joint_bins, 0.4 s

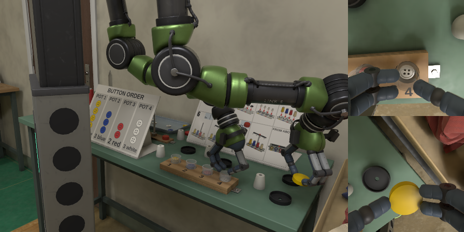R joints 33 -1 91 35 -103 70, 402 -365 92, 0 -4 -100, -17 -98 4, 33, tips 0 -26 128, 12 24 131, -12 24 130. L joints -57 5 75 15 -45 154, 316 -174 42, -2 5 -100, 26 -96 -5, 16, tips 0 17 129, 12 -16 131, -12 -16 131. Torso joints 845. Base. Camera -186 -779 429, 45 85 -27, 89 -46 3

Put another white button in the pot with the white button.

128 128 128 128 128 128 36 128 128 128 128 128 128 128 128 128 139 113 153 134 115 117 48 128 129 128 128 127 128 128 127 128 128 128 128 128
